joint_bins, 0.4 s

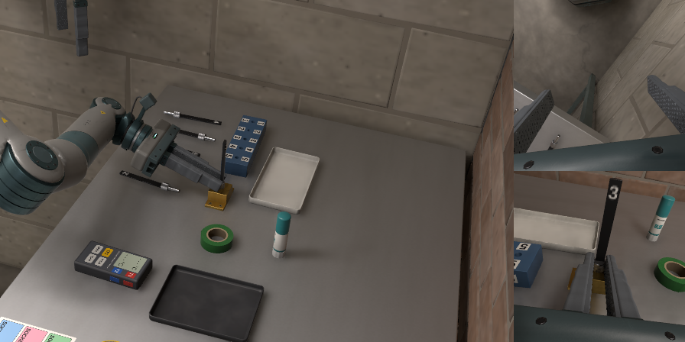R joints 37 47 -69 102 -17 -93 -77, 663 -464 43, 66 -67 -34, -71 -71 1, 15. L joints 124 -2 -141 108 123 -38 76, 522 -2 170, 0 0 -100, 0 100 0, 128. Torso joints 801. Camera 88 -1461 919, 45 67 -59, 86 -50 9

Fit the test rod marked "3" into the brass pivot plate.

129 128 128 128 129 127 126 91 128 128 128 128 128 128 128 255 128
